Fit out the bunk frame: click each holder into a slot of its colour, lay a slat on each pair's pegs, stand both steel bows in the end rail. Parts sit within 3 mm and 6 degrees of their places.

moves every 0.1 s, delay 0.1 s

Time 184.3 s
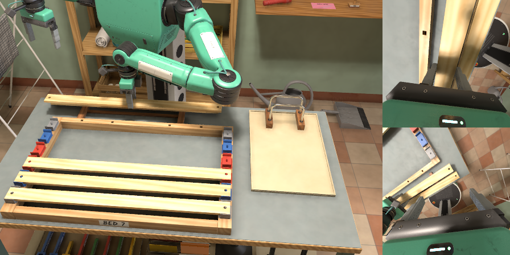C541 R364676570500600500411500546110e299636636 L438735552501600501509499600045e527691528

L504499446
L504498447e510492502
L504498448e507493501
L504499447e503495500
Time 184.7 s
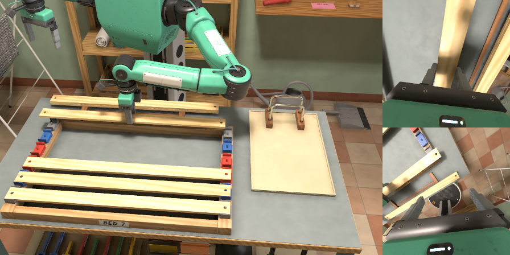C541 R364676570500600500411500546110e299635636 L440735529501600501509499600045e532688529

L504499447e497496498
L504499448
L503500452
L503501458
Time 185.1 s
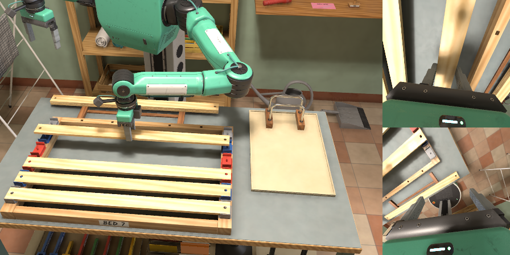C541 R364677570500600500411500546110e299636636 L442735509501600501509499600045e532687529

L502504470
L501506483
L500504494499500500500
hold
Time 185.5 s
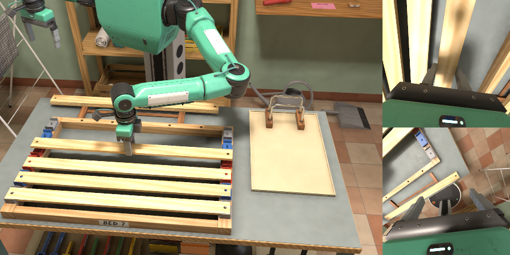C541 R364676570500600500411500546110e299636636 L443737495501600501508499600045e530687528

L499499502
hold
hold
hold
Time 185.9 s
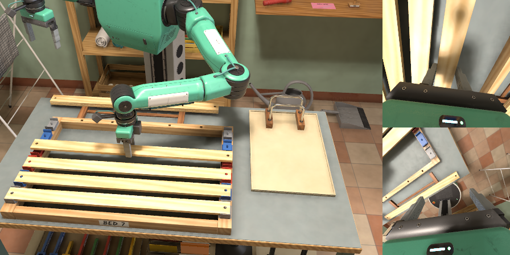C541 R364676570500600500411500546110e299636636 L443738495501600500508500600045e529687528

hold
L499498501
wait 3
L500499502
L499501502
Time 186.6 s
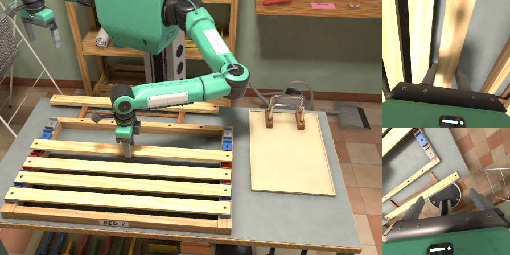C541 R364676570500600500411500546110e299636636 L442738495501600500508500600045e529688528

L499503501
L500503501
L500503501
L500503501
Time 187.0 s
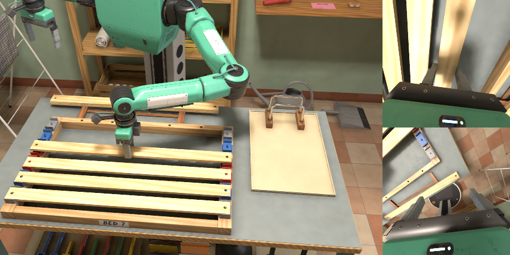C541 R364676570500600500411500546110e299636636 L442740495501600500508500600045e529688528

L500503502
L500503502
L500503501
L500503501
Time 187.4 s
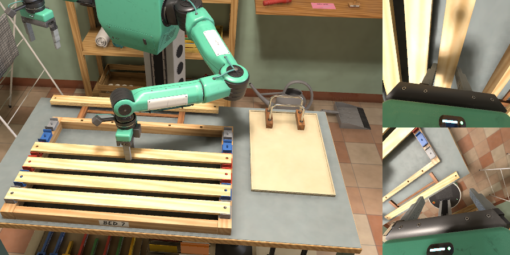C541 R364676570500600500411500546110e299636636 L442742495501600500508500600045e529689528

L500502501
hold
hold
L500500501500500500512
hold
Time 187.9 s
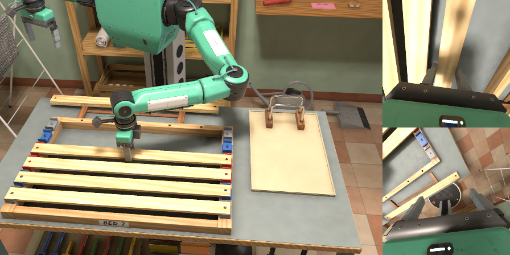C541 R364676570500600500411500546110e299636636 L442743495501600500508500600045e529689528

hold
hold
L500492502
L500481503
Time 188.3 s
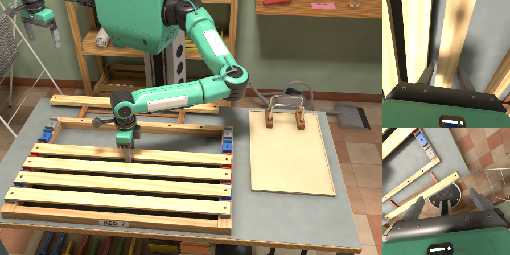C541 R364676570500600500411500546110e299636636 L442743495501600500508500600057e529690528

L499474513
L498477531
L497485547
L496492555
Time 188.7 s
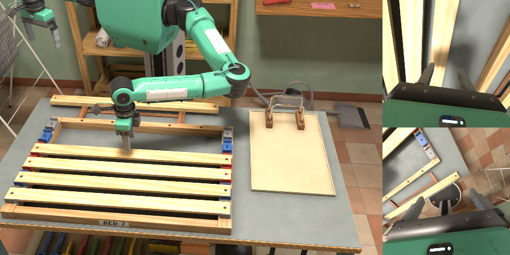C541 R364676570500600500411500546110e299636636 L441734503501600500508500600057e530687528

L496497558
L496500558
L496500558e498503499
L496500558e493501497
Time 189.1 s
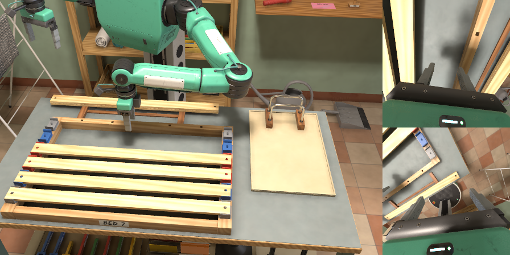C541 R364676570500600500411500546110e299636636 L440733526501600500508500600057e532688529

L496499558e488504496
L496500558
L495500557
L495500557
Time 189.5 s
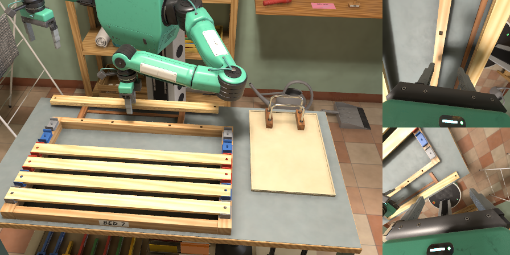C541 R364676570500600500411500546110e299635636 L437733553501600500508500600057e525690527

L496504554
L497512548
L498517535
L499518519
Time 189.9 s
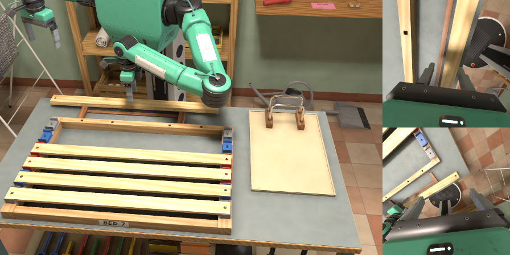C541 R364676571500600500411500546110e299636636 L436736571501600500508500600057e516695525

L500514507
L501507502
hold
hold
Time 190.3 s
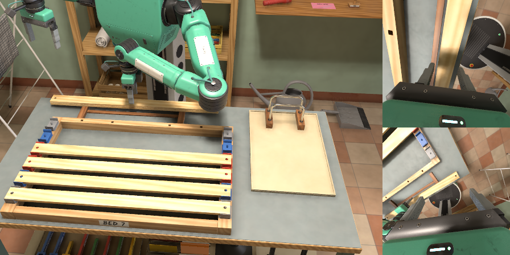C541 R364676570500600500411500546110e299636636 L436741574501600500508500600057e513699526

L500499501
L500503501
L500510501
L500514501
L501514501
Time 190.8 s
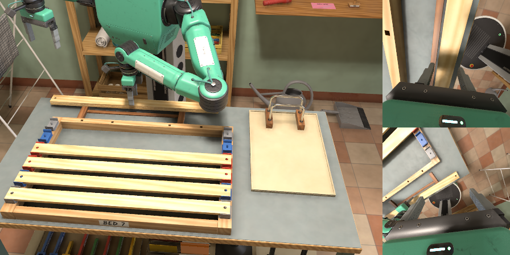C541 R364676570500600500411500546110e299636636 L436745574501600500508500600057e514701527

L501510501
L500505501
hold
hold
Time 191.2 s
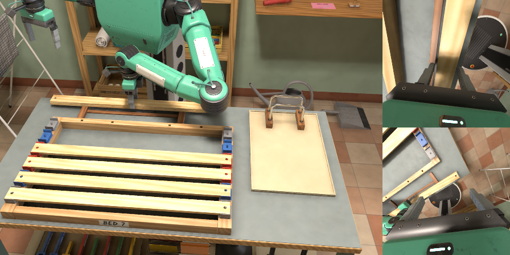C541 R364676570500600500411500546110e299636636 L436748574501600500508500600057e514703527

L501499501500501501460
L501499501500501501460
L501499501500500500460
L500499501500500500490
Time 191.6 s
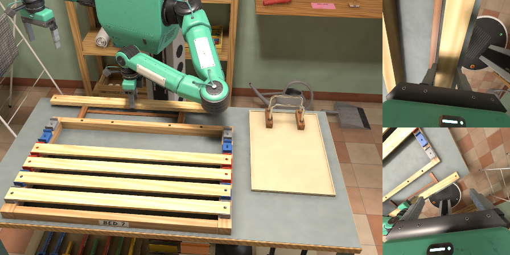C541 R364676570500600500411500546110e299636636 L436748574500600500509500600045e515703527

L500499501500500500490
L500499500499500500490
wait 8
L501499500
hold
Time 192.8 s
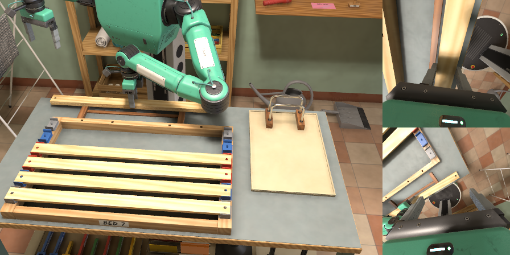C541 R364676570500600500411500546110e299636636 L436748574500600499509501600044e515703527

hold
hold
L501489500
L501478496
L502470484500500500500e508477495
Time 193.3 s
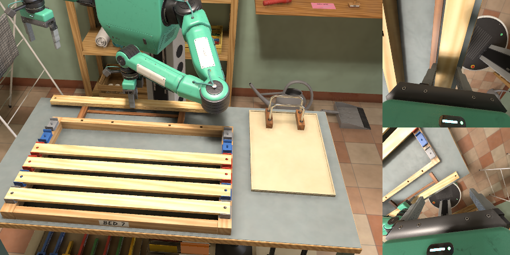C541 R364676570500600500411500546110e299636636 L436745574500600499509501600044e515700527

L504469471e518473497
L505478459
L506490453
L507496450
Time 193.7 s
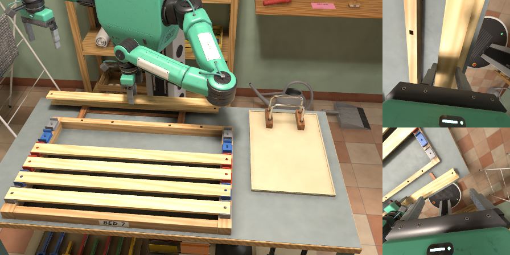C541 R364676571500600500411500546110e299636636 L437735560500600500509500600044e524692527

L507498449
L507499449
L507499449
L506499449
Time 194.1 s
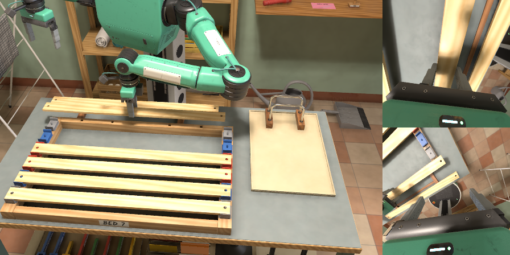C541 R364676570500600500411500546110e299636636 L440735541500600500509500600044e532689529

L506499450
L506500454
L505502461
L503504473
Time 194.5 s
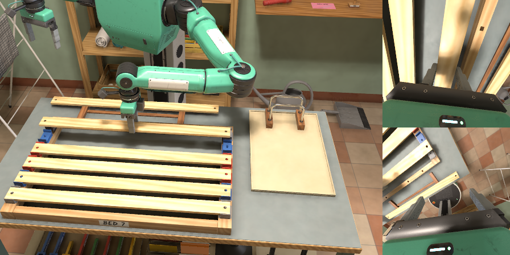C541 R364676570500600500411500546110e299636636 L443735520500600501509499600044e535688530

L501506485
L500504494
hold
hold
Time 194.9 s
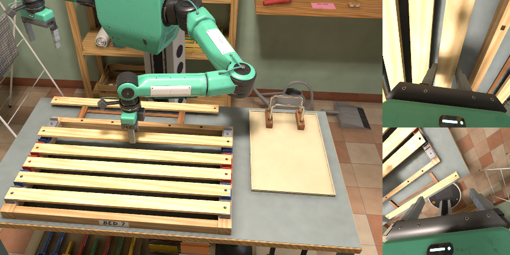C541 R364676570500600500411500546110e299636636 L444738511500600500509500600044e535688530

hold
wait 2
L500498502
hold
hold
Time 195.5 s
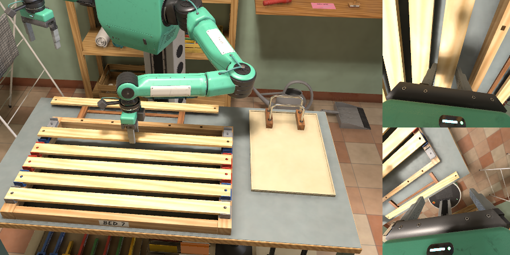C541 R364676570500600500411500546110e299636636 L444738511500600500509500600044e535688530

hold
L500500502
L499502502e499498499
L499503502
L499502501
L500503501
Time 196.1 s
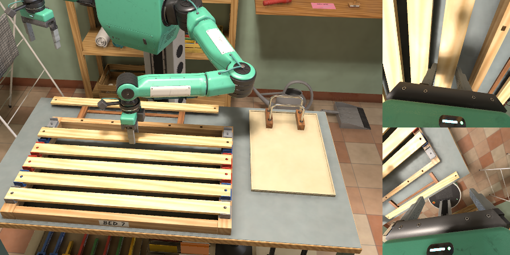C541 R364676570500600500411500546110e299635636 L444739512500600500509500600044e535688530

L500503501
L500503501
L500503501
L500504501
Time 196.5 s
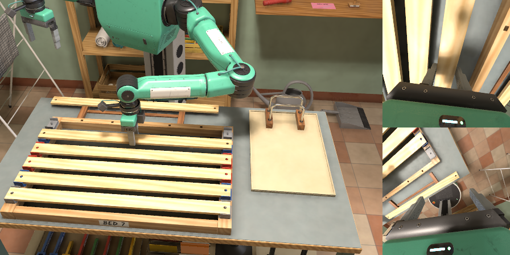C541 R364676570500600500411500546110e299635636 L444741512500600500509500600044e535689530

L500504501
L500502501
hold
hold
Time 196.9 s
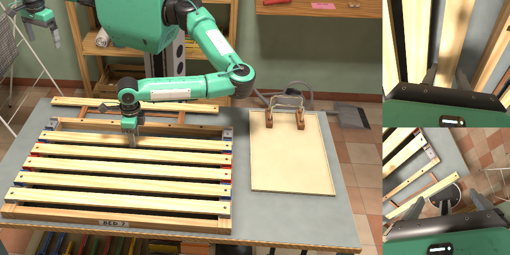C541 R364676570500600500411500546110e299635636 L444743512500600500509500600044e535689531

L500500501500499500512
hold
L500499501500500500500
hold
L500493501
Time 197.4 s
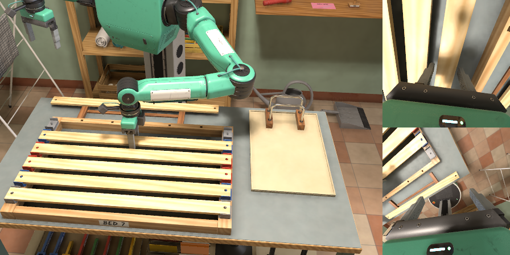C541 R364676570500600500411500546110e299635636 L444743512500600500508500600056e535689531

L500483502
L499476512
L497477528
L495483543
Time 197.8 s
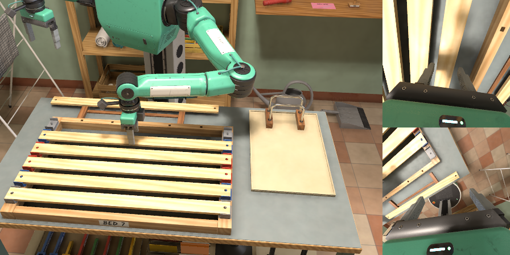C541 R364676570500600500411500546110e299635636 L443737513500600500508500600056e535688530

L494491551
L494498554
L494500554
L494500554
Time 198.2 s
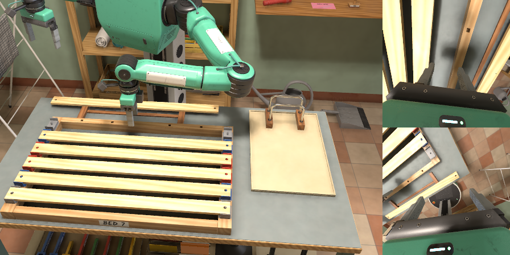C541 R364676571500600500411500546110e299635636 L441733533500600500508500600056e533688530

L493499554e479505493
L493500554e475505492
L493500555
L494505551
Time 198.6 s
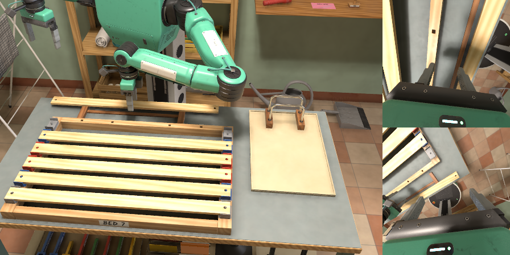C541 R364676570500600500411500546110e299636636 L438733558500600499508501600056e522691526

L495513543
L497518530
L499517516
L500513506
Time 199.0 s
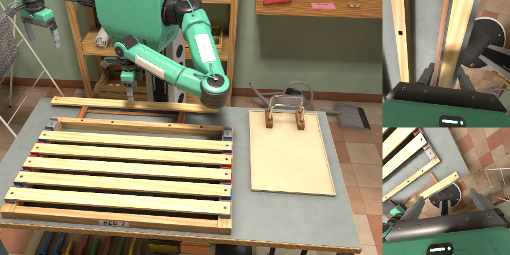C541 R364676570500600500411500546110e299636636 L436739573500600500508500600056e513698525

L501506502
hold
hold
hold
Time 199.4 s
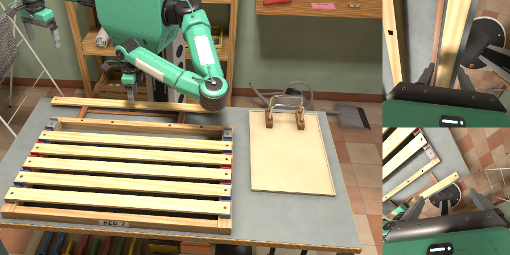C541 R364676570500600500411500546110e299636636 L436741574500600500508500600056e514699526

L500509501
L500519502
L500521502
L500517501
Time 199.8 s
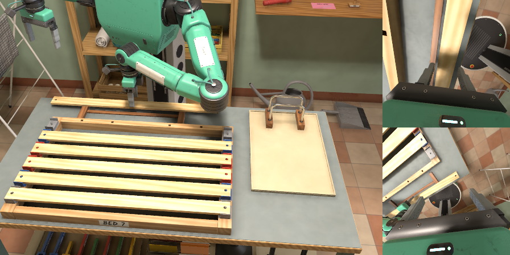C541 R364676570500600500411500546110e299636636 L436747574500600500508500600056e514702527

L501510500
L501503501
hold
L500499501500500500460
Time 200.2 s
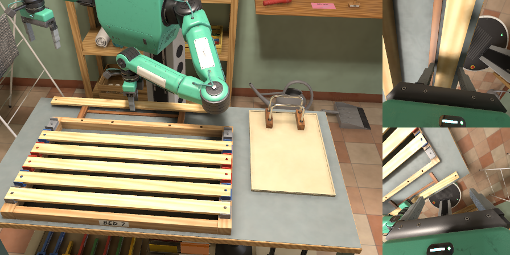C541 R364676570500600500411500546110e299636636 L436750574500600500508500600056e515703528

L500499501500500500460
L500499501500500500460
L500499501500500500490
L500499501500500500490
L500499501500500500490
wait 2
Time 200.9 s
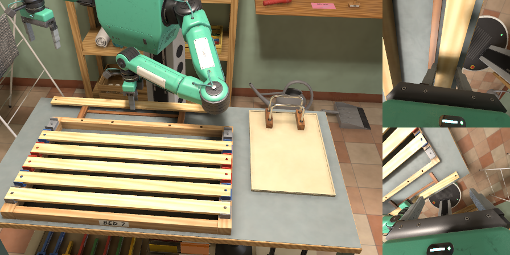C541 R364676570500600500411500546110e299636636 L436750574500600500508500600045e515704528

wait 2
L501487499
L502473496
L504464484
L506464470
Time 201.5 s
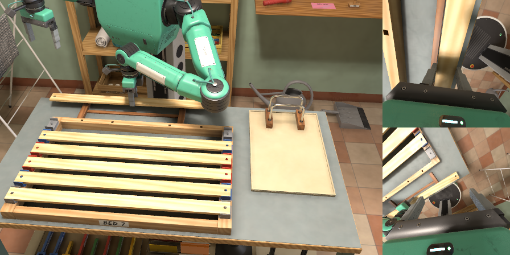C541 R364676570500600500411500546110e299636636 L436741571500600500509500600045e516698526

L509475456
L511488447e536480507
L512496443
L512498444
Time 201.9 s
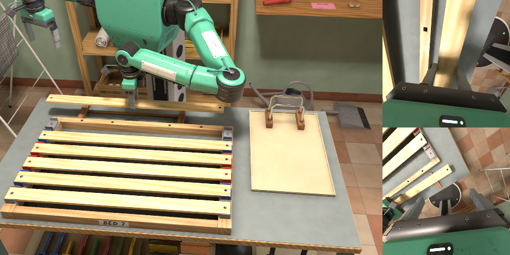C541 R364676570500600500411500546110e299635636 L441735550500600501509499600045e530689529

L511501448
L509502453
L507505466
L504507480
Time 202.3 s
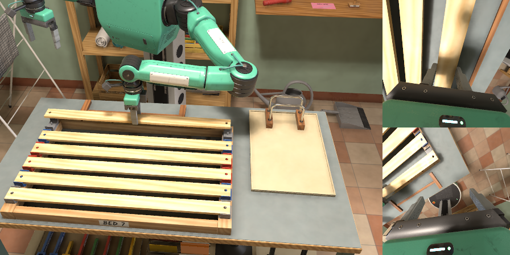C541 R364676570500600500411500546110e299636636 L444736532500600501509499600045e537688531

L502505492
hold
hold
hold
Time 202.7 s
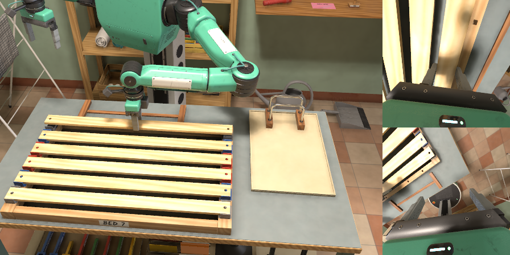C541 R364676570500600500411500546110e299636636 L445738528500600500508500600045e538688532

hold
L500501502
L499503502
L500503502
L500503501
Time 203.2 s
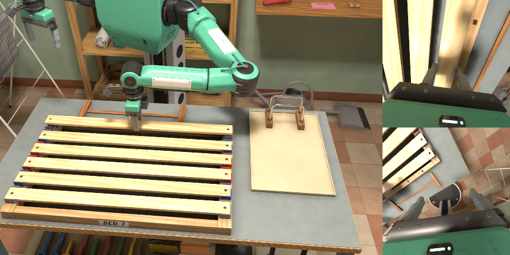C541 R364676570500600500411500546110e299636636 L445739529500600500508500600045e538689532

L500503501
L500503501
L500503501
L500503501
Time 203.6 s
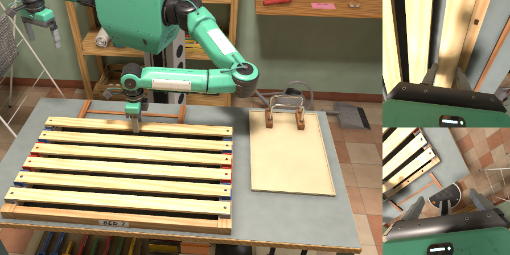C541 R364676570500600500411500546110e299636636 L445741529500600500508500600045e538689532

L500504501
L500503501
L500501501
hold
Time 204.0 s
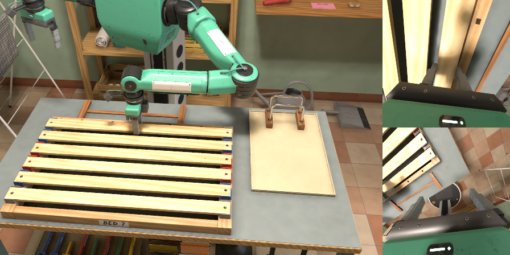C541 R364676570500600500411500546110e299636636 L445743529500600500508500600045e538690532

hold
L500500501500500500512
hold
hold
hold
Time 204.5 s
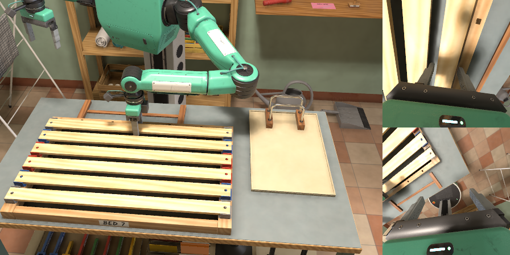C541 R364676570500600500411500546110e299636636 L445743528500600500508500600057e538690532

L500492501
L500481501
L503467502
L507456503
